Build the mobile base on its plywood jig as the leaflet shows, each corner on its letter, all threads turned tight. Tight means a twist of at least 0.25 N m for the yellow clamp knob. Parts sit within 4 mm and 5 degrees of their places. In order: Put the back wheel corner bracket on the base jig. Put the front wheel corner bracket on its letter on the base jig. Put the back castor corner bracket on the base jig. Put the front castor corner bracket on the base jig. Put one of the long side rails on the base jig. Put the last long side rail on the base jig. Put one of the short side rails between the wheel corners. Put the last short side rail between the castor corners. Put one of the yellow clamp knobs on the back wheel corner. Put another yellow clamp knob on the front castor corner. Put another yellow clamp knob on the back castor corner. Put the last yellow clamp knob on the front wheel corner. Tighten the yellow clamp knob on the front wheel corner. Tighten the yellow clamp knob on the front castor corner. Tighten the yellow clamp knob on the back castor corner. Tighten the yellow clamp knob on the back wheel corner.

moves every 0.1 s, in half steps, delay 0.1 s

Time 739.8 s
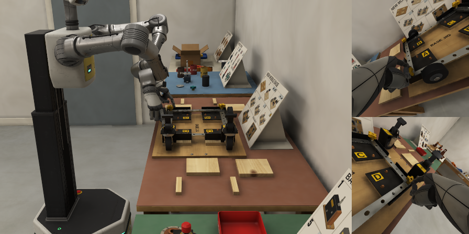C519 R473652672500600500531500405000t527585601i527622630m506543571r489541563e454548632 L473652740500600500401500484000t527415602i528380631m506457570r489459563e469550802

R539498498i502496501 L458500486i503500500
Ri503500500 Li503504501
Ri504504499
Ri504504499 Li500505502
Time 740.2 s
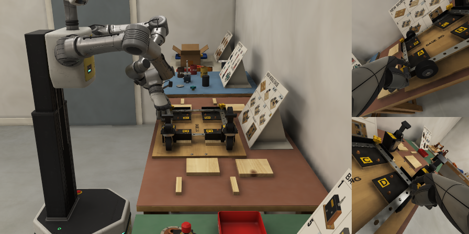C519 R479652672500600500532500405000t527585601i530615632m506543571r489541563e454548633 L467652737500600500401500485000t527415602i533377629m506457570r489459563e469552796

Ri502503499 Li499504502
Ri500502499
R501498491 L488498510i498504502
R510498470i499500500 L472498525
